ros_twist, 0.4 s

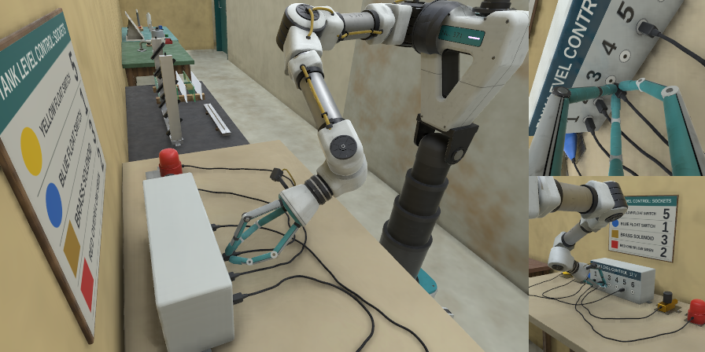R 678 134 59, 85 0 -53, -53 0 -85, 7, tips 0 -6 198, 11 4 199, -10 4 200. Base. Camera 793 578 535, -32 -78 -53, -93 36 3

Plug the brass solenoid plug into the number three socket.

twist: {linear: {x: 0.008, y: 0.001, z: -0.002}, angular: {x: 0.00, y: -0.02, z: 0.04}}
gripper: {position: 0.000}
thumb: {thumb_x: 0.000, thumb_y: 0.000, thumb_z: 0.000}
index: {index_x: 0.000, index_y: 0.000, index_z: 0.000}
middle: {middle_x: 0.000, middle_y: 0.000, middle_z: 0.000}
cmd_vel: {linear: {x: 0.000, y: 0.000}, angular: {z: 0.000}}
